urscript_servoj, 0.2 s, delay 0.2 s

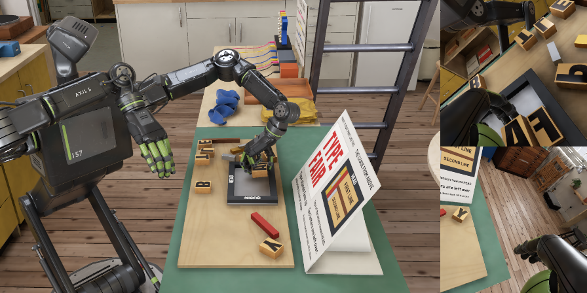R joints 119 14 -83 103 83 -97 88, 425 29 264, 0 0 -100, 100 0 0, 96, tips 15 -12 123, 21 106 124, 4 106 125, -13 107 122, -28 104 102. L joints -49 115 32 83 133 -91 -131, 377 441 53, 9 7 -99, 68 72 11, 45, tips 15 -16 124, 23 -76 125, 6 -76 125, -10 -43 56, -22 -42 51. Torso joints 286. Base. Camera 1284 -479 828, -68 56 -47, 65 76 -3
servoj([2.0688, 0.2485, -1.4453, 1.7933, 1.4503, -1.6875, 1.5290]) # right
rq_move(0) # right
set_thumb([0.015, -0.012, 0.123]) # right
set_index([0.021, 0.106, 0.124]) # right
set_middle([0.004, 0.106, 0.125]) # right
set_ring([-0.013, 0.107, 0.122]) # right
set_little([-0.028, 0.104, 0.102]) # right
servoj([-0.8635, 2.0006, 0.5536, 1.4507, 2.3256, -1.5905, -2.2838]) # left
rq_move(136) # left
set_thumb([0.015, -0.016, 0.124]) # left
set_index([0.023, -0.076, 0.125]) # left
set_middle([0.006, -0.076, 0.125]) # left
set_ring([-0.010, -0.043, 0.056]) # left
set_little([-0.022, -0.042, 0.051]) # left
set_torso([0.286])
set_base([0.000, 0.000, 0.0000])

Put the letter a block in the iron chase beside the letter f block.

servoj([-0.8806, 1.9945, 0.5494, 1.4380, 2.3187, -1.5819, -2.3062]) # left
rq_move(176) # left
set_thumb([0.015, -0.034, 0.121]) # left
set_index([0.023, -0.067, 0.124]) # left
set_middle([0.006, -0.067, 0.123]) # left
set_little([-0.022, -0.042, 0.050]) # left
set_base([0.000, 0.000, 0.0001])
